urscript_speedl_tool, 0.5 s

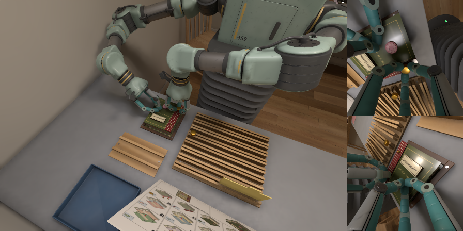R -55 538 427, 68 67 -30, -61 74 27, 0, tips 0 -9 147, 7 2 147, -6 3 146. L 30 535 425, 0 100 0, 28 0 96, 13, tips 0 15 146, 10 -6 145, -14 -9 146. Base. Camera 588, 2 81 59, 100 -2 0

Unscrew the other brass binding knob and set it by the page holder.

speedl(in_tool([0.000, -0.001, 0.000, 0.00, 0.00, 0.00]), a=5) # right
rq_move(255) # right
set_thumb([0.000, 0.000, 0.000]) # right
set_index([0.000, 0.000, 0.000]) # right
set_middle([0.000, 0.000, 0.000]) # right
speedl(in_tool([-0.001, 0.000, 0.000, 0.00, 0.00, 0.00]), a=5) # left
rq_move(217) # left
set_thumb([-0.002, 0.073, 0.044]) # left
set_index([0.088, -0.030, 0.068]) # left
set_middle([-0.076, -0.065, 0.073]) # left
set_base([0.000, 0.000, 0.000])
